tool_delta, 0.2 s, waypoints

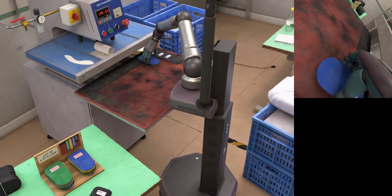R -29 1133 2069, -13 99 7, -59 -2 -81, 88, tips 14 -11 123, 21 91 125, 4 93 125, -12 90 121, -27 86 110. Base. Camera 1296, -3 58 82, 100 5 0

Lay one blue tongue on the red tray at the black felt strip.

R499499505500500500485t500505501i500497500m500498500r500500500l499502499 B500500500
